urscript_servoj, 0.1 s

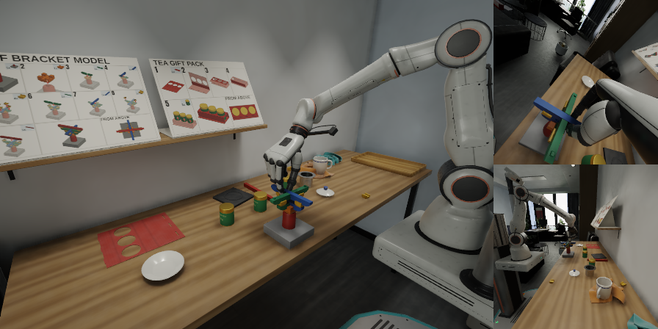R joints -23 8 114 28 64 -113, 447 312 169, -3 0 -100, -5 100 1, 4, tips 21 47 177, 23 81 179, 9 64 89, -14 61 80, -31 59 72. Torso joints 478. Base. Camera -115 841 536, 79 -52 -34, -55 -83 -1
servoj([-0.3970, 0.1443, 1.9825, 0.4811, 1.1249, -1.9677])
rq_move(248)
set_thumb([0.021, 0.047, 0.177])
set_index([0.023, 0.081, 0.179])
set_middle([0.009, 0.064, 0.089])
set_ring([-0.014, 0.061, 0.080])
set_little([-0.031, 0.059, 0.072])
set_torso([0.478])
set_base([0.000, 0.000, 0.0000])

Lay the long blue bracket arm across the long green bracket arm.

rq_move(245)
set_thumb([0.021, 0.046, 0.177])
set_index([0.023, 0.083, 0.179])
set_middle([0.009, 0.063, 0.089])
set_little([-0.030, 0.059, 0.073])
